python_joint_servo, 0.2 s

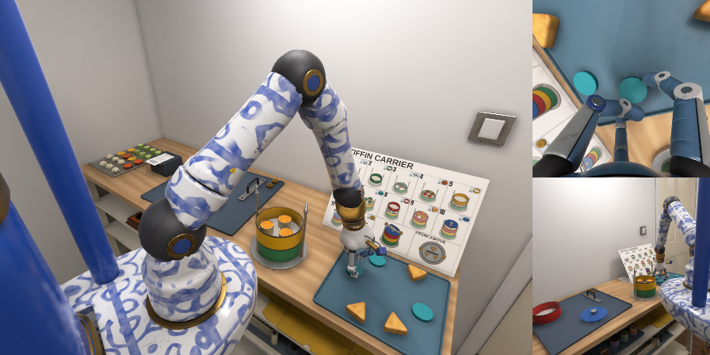R joints 8 42 -4 114 -34 11 -114, 524 -125 44, 22 -19 -96, -70 65 -29, 54, tips 0 23 116, 35 21 146, -36 20 147. Torso joints 579. Base. Camera -42 -384 648, 55 68 -50, 78 -63 0
arm.servo_j([0.132, 0.734, -0.063, 1.991, -0.597, 0.199, -1.991])
arm.gripper.move(0.054)
arm.move_thumb(0.000, 0.023, 0.116)
arm.move_index(0.035, 0.021, 0.146)
arm.move_middle(-0.036, 0.020, 0.147)
torso.move(0.579)
base.move(0.000, 0.000, 0.000)

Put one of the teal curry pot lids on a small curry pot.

arm.servo_j([0.117, 0.765, -0.081, 1.982, -0.602, 0.174, -1.976])
arm.move_thumb(0.000, 0.023, 0.114)
arm.move_index(0.035, 0.020, 0.146)
arm.move_middle(-0.037, 0.020, 0.147)
